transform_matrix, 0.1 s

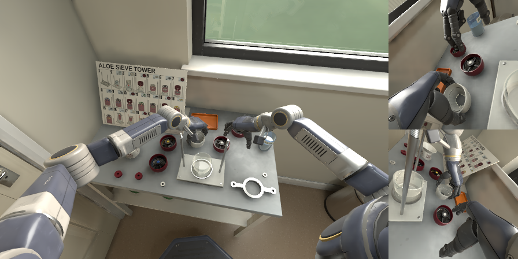R 503 -222 95, 1 1 -100, 71 71 1, 92, tips 15 -7 124, 24 100 126, 6 100 125, -10 40 66, -21 39 59. L 567 -60 38, 0 0 -100, -57 82 0, 72, tips 16 -3 124, 24 -90 125, 6 -90 125, -10 -41 66, -21 -39 59. Base. Head -5 52. Camera 109 -8 683, 62 -5 -79, -9 -100 0
right matrix: -0.707 0.707 0.005 0.503 0.707 0.707 0.006 -0.222 0.000 0.008 -1.000 0.095; gripper: 0.092; thumb: 0.015 -0.007 0.124; index: 0.024 0.100 0.126; middle: 0.006 0.100 0.125; ring: -0.010 0.040 0.066; little: -0.021 0.039 0.059
left matrix: -0.820 -0.572 0.005 0.567 -0.572 0.820 -0.002 -0.060 -0.003 -0.004 -1.000 0.038; gripper: 0.072; thumb: 0.016 -0.003 0.124; index: 0.024 -0.090 0.125; middle: 0.006 -0.090 0.125; ring: -0.010 -0.041 0.066; little: -0.021 -0.039 0.059
base: 0.000 0.000 0.000
head: -0.089 0.900

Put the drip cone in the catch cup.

right middle: 0.006 0.099 0.125
left gripper: 0.056; thumb: 0.015 -0.015 0.125; index: 0.023 -0.085 0.126; middle: 0.006 -0.085 0.125; ring: -0.010 -0.041 0.063; little: -0.021 -0.039 0.057
